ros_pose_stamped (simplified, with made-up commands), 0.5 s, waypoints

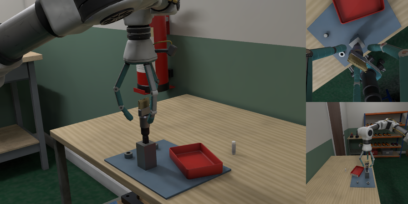R 461 -316 152, 0 0 -100, -98 -20 0, 55, tips 0 -34 200, 29 17 199, -29 17 200. Base. Camera -216 -1017 476, 68 67 -28, 69 -72 -5
pose: {position: {x: 0.4609, y: -0.3160, z: 0.1521}, orientation: {x: -0.776, y: 0.631, z: 0.003, w: 0.001}}
gripper: {position: 0.0547}
thumb: {thumb_x: 0.0000, thumb_y: -0.0337, thumb_z: 0.1996}
index: {index_x: 0.0292, index_y: 0.0167, index_z: 0.1994}
middle: {middle_x: -0.0295, middle_y: 0.0168, middle_z: 0.1995}
base: {forward: 0.0000, left: 0.0000, turn_left: 0.000}

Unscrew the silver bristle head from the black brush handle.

pose: {position: {x: 0.4614, y: -0.3159, z: 0.1455}, orientation: {x: -0.295, y: 0.955, z: 0.002, w: -0.001}}
gripper: {position: 0.0543}
thumb: {thumb_x: 0.0000, thumb_y: -0.0335, thumb_z: 0.1996}
index: {index_x: 0.0296, index_y: 0.0171, index_z: 0.1992}
middle: {middle_x: -0.0295, middle_y: 0.0171, middle_z: 0.1991}
base: {forward: 0.0000, left: 0.0001, turn_left: 0.000}
